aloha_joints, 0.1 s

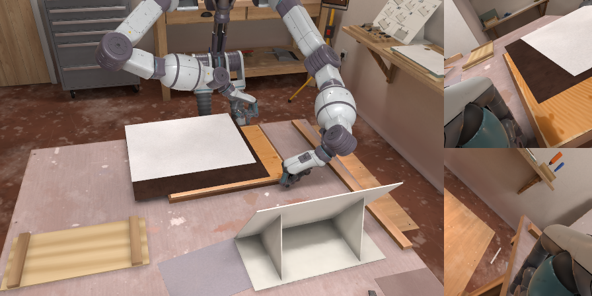R joints 86 42 -120 132 6 -37 36, 369 29 784, 26 8 -96, 7 99 10, 0, tips 29 55 100, 26 60 154, 9 55 93. L joints 75 15 -56 42 95 -75 -75, 817 51 779, -14 -10 -99, -4 99 -9, 0, tips 30 -54 100, 26 -59 154, 8 -54 93. Torso joints 511. Base. Camera 1782 -453 1678, -79 20 -57, 24 97 2
[1.313, 0.266, -0.976, 0.728, 1.663, -1.301, -1.317, 0.00, 0.030, -0.054, 0.100, 0.026, -0.059, 0.154, 0.008, -0.054, 0.093, 1.499, 0.740, -2.096, 2.296, 0.113, -0.651, 0.623, 0.00, 0.029, 0.055, 0.100, 0.026, 0.060, 0.154, 0.009, 0.055, 0.093, 0.511, 0.000, 0.000, 0.000]

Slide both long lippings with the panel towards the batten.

[1.312, 0.265, -0.976, 0.725, 1.663, -1.301, -1.319, 0.00, 0.030, -0.055, 0.100, 0.026, -0.059, 0.154, 0.008, -0.054, 0.093, 1.508, 0.731, -2.115, 2.285, 0.092, -0.642, 0.649, 0.00, 0.029, 0.055, 0.100, 0.026, 0.060, 0.154, 0.009, 0.055, 0.093, 0.511, 0.000, 0.000, 0.000]
